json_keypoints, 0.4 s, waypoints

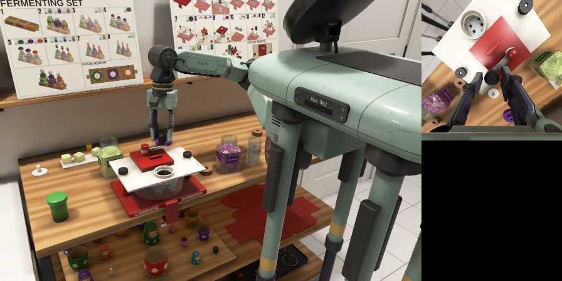R 531 258 167, -7 7 -100, 69 72 1, 37. Base. Camera -383 642 632, 76 -48 -44, -52 -86 3
{"arm": {"points": [538.9, 249.2, 286.9, 511.4, 237.3, 167.3, 550.5, 278.1, 167.6]}, "base": [0.0, 0.0, 0.000]}

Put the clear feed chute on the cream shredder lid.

{"arm": {"points": [539.8, 248.7, 303.0, 511.7, 236.0, 183.6, 550.8, 276.7, 183.4]}}
